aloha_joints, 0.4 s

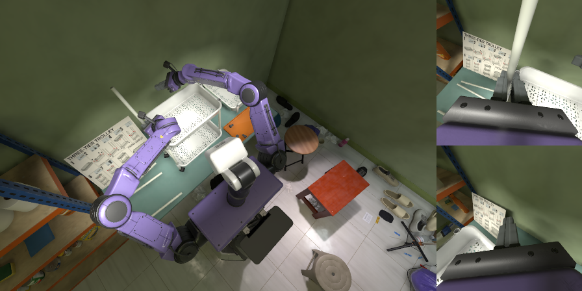R joints 136 17 25 70 41 -33 114, 734 -110 480, 63 63 -45, 71 -70 0, 0. L joints 142 19 63 104 -74 -91 -55, 568 66 497, 79 22 -57, 27 -96 0, 13. Torso joints 826. Base. Camera -21 129 1259, 34 -28 -90, -67 -74 -2
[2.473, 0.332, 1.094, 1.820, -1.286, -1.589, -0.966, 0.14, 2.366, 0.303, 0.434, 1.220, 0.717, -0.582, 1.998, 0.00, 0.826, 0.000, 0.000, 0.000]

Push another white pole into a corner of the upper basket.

[2.417, 0.289, 1.148, 1.807, -1.601, -1.439, -1.033, 0.00, 2.366, 0.303, 0.434, 1.219, 0.717, -0.583, 1.999, 0.00, 0.826, 0.000, 0.000, 0.000]
